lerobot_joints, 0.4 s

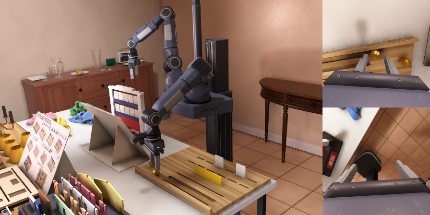R joints 4 -6 -30 120 -24 56 10, 269 -411 298, 0 0 -100, -52 -85 0, 110. L joints 58 58 35 68 125 -58 -9, 473 543 77, 0 0 -100, 4 -100 0, 46. Torso joints 587. Base. Camera 865 1778 737, -32 -90 -29, -93 35 -7
{"right_j1.pos": 3.5, "right_j2.pos": -5.6, "right_j3.pos": -29.8, "right_j4.pos": 119.6, "right_j5.pos": -23.6, "right_j6.pos": 56.0, "right_j7.pos": 9.9, "right_grip.pos": 100, "left_j1.pos": 58.1, "left_j2.pos": 57.7, "left_j3.pos": 35.3, "left_j4.pos": 67.6, "left_j5.pos": 125.2, "left_j6.pos": -58.4, "left_j7.pos": -8.9, "left_grip.pos": 42, "t1.pos": 587.0, "forward.pos": 0.0, "left.pos": 0.0, "turn_left.pos": 0.0}

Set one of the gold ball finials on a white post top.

{"right_j1.pos": 3.5, "right_j2.pos": -5.6, "right_j3.pos": -29.8, "right_j4.pos": 119.6, "right_j5.pos": -23.6, "right_j6.pos": 56.0, "right_j7.pos": 9.9, "right_grip.pos": 100, "left_j1.pos": 58.3, "left_j2.pos": 61.3, "left_j3.pos": 34.1, "left_j4.pos": 65.9, "left_j5.pos": 123.9, "left_j6.pos": -56.2, "left_j7.pos": -9.1, "left_grip.pos": 42, "t1.pos": 587.0, "forward.pos": 0.1, "left.pos": 0.1, "turn_left.pos": 0.0}
